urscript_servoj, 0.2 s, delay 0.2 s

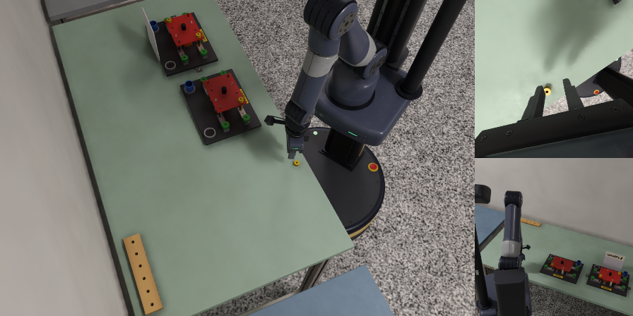R joints 11 41 127 -2 11 45, 317 -51 874, 1 -1 -100, -80 -59 0, 34. Torso joints 585. Base. Camera 1019 263 2134, -39 -30 -87, -60 80 -1
servoj([0.1921, 0.7224, 2.2080, -0.0378, 0.1995, 0.7794])
rq_move(175)
set_torso([0.585])
set_base([0.000, 0.000, 0.0000])

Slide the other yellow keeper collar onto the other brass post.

servoj([0.0820, 0.7902, 2.1844, 0.0257, 0.1565, 0.8175])
set_base([0.000, 0.000, -0.0001])
